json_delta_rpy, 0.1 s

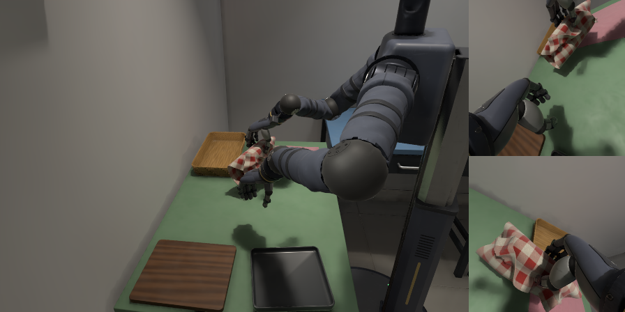R 490 7 153, 8 -1 -100, 100 -1 8, 44, tips 17 14 125, 21 73 126, 3 72 126, -13 70 122, -28 68 110. L 369 276 129, 4 -2 -100, -89 46 -5, 40, tips 15 -19 124, 21 -74 125, 4 -74 125, -12 -75 121, -27 -76 110. Camera 55 1003 711, 42 -77 -48, -89 -45 -5

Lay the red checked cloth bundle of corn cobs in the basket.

{"right": {"position": {"x": 21.0, "y": -10.0, "z": 0.1}, "rotation": {"roll": 0.1, "pitch": -0.4, "yaw": 1.6}, "grip": 0.30}}
